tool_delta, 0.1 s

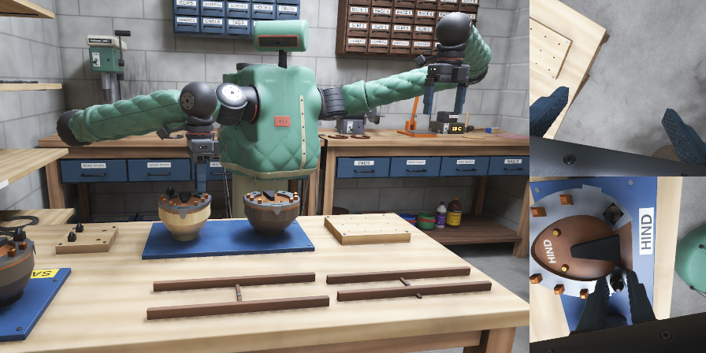R -154 249 902, 0 100 0, -32 0 95, 22. L 496 57 1061, 0 100 0, 90 0 43, 110. Base. Camera 1198, 1 24 97, 100 -2 0

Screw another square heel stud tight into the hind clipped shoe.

R500500500500500500506 L500500500 B500500500
